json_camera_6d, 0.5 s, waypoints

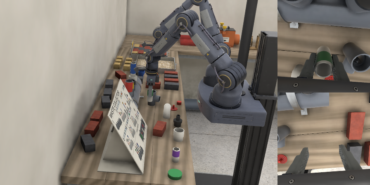R 111 -156 2153, -5 92 38, 7 -38 92, 62. L 66 7 1956, -5 92 38, 7 -38 92, 31. Base. Camera 859, 5 -92 -38
{"right": {"position": [0.111, -0.156, 2.153], "rotation": [-0.997, -0.068, 0.046, 0.069, -0.378, 0.923], "gripper": 0.062}, "left": {"position": [0.066, 0.007, 1.956], "rotation": [-0.996, -0.074, 0.049, 0.073, -0.381, 0.922], "gripper": 0.031}, "base": [0.000, 0.000, 0.000]}

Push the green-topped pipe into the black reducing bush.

{"right": {"position": [0.111, -0.156, 2.153], "rotation": [-0.997, -0.068, 0.046, 0.069, -0.378, 0.923], "gripper": 0.062}, "left": {"position": [0.015, -0.118, 1.933], "rotation": [-0.996, -0.073, 0.050, 0.074, -0.380, 0.922], "gripper": 0.000}, "base": [0.000, 0.000, 0.000]}
